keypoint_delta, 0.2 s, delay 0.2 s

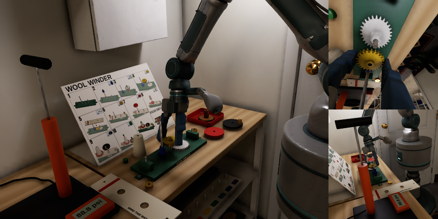R 19 451 825, -9 93 -35, 77 -16 -62, 63. Base. Camera 517, -2 37 93, 100 6 0

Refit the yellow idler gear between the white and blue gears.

R500504500509499493491503506 B500500500
